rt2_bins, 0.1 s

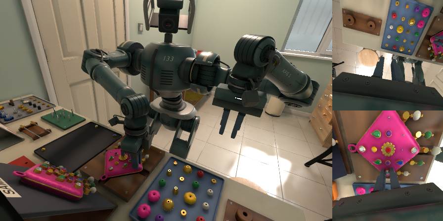R 440 151 46, 0 0 -100, -95 -30 0, 13. L 333 385 211, -1 -1 -100, 7 -100 1, 20. Base. Camera 740 411 451, -78 -43 -46, -51 86 7

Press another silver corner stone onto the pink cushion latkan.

0 128 128 127 128 128 128 255 128 128 128 128 128 128 209 128 128 128
